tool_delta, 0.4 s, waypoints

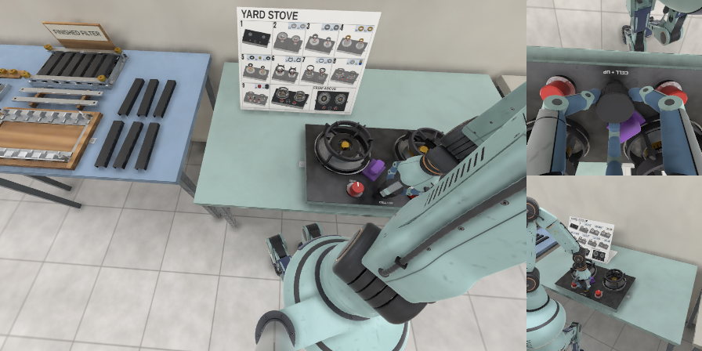R 407 569 216, 0 100 0, -86 0 52, 46, tips 0 -30 146, 27 16 146, -27 16 146. Base. Head -17 66. Camera 664, 0 91 41, 100 0 0

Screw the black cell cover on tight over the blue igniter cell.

R500500510500500500486t500519492i474487488m526487488 E499499
